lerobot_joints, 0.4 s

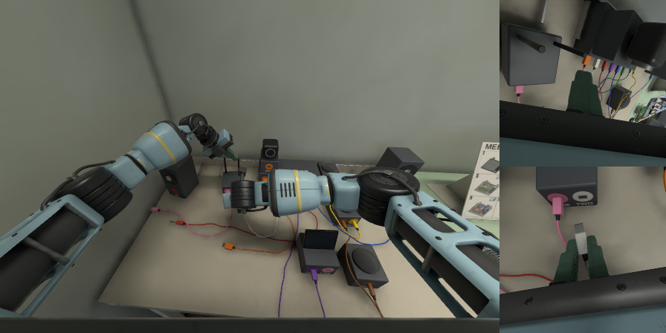R joints 88 9 -101 90 -138 68 81, 517 45 79, 56 14 -82, 23 -97 0, 14. L joints 85 16 -65 51 -89 66 33, 658 63 180, 22 -58 -78, 5 -80 60, 0. Torso joints 506. Base. Head 0 40. Camera 113 0 591, 76 0 -64, 0 -100 0
{"right_j1.pos": 88.0, "right_j2.pos": 9.3, "right_j3.pos": -100.9, "right_j4.pos": 90.3, "right_j5.pos": -138.0, "right_j6.pos": 68.2, "right_j7.pos": 80.9, "right_grip.pos": 13, "left_j1.pos": 85.1, "left_j2.pos": 15.6, "left_j3.pos": -65.3, "left_j4.pos": 50.5, "left_j5.pos": -89.3, "left_j6.pos": 66.2, "left_j7.pos": 33.4, "left_grip.pos": 0, "t1.pos": 506.4, "forward.pos": 0.0, "left.pos": 0.0, "turn_left.pos": 0.0, "pan.pos": 0.1, "tilt.pos": 40.1}

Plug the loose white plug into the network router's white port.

{"right_j1.pos": 85.1, "right_j2.pos": 2.5, "right_j3.pos": -100.1, "right_j4.pos": 75.5, "right_j5.pos": -138.8, "right_j6.pos": 68.6, "right_j7.pos": 83.6, "right_grip.pos": 0, "left_j1.pos": 85.1, "left_j2.pos": 15.6, "left_j3.pos": -65.3, "left_j4.pos": 50.5, "left_j5.pos": -89.3, "left_j6.pos": 66.2, "left_j7.pos": 33.4, "left_grip.pos": 0, "t1.pos": 506.4, "forward.pos": 0.0, "left.pos": 0.0, "turn_left.pos": 0.0, "pan.pos": 0.1, "tilt.pos": 40.1}
